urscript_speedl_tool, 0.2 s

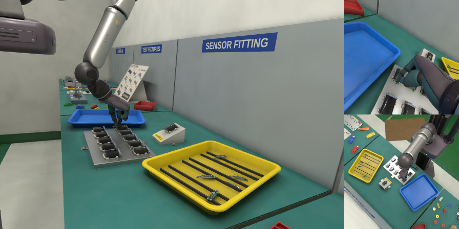R -199 248 838, -6 98 21, 89 -4 46, 0, tips 14 41 125, 17 52 126, 7 44 66, -10 42 59, -21 41 53. Base. Camera 1096, 2 23 97, 100 -7 0

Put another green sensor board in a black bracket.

speedl(in_tool([0.001, 0.002, -0.005, 0.00, 0.00, 0.00]), a=5)
rq_move(255)
set_thumb([0.000, -0.047, 0.006])
set_index([-0.004, 0.050, 0.009])
set_middle([0.000, -0.001, 0.021])
set_ring([0.000, -0.010, 0.011])
set_little([0.003, -0.005, 0.019])
set_base([0.000, 0.000, 0.00])
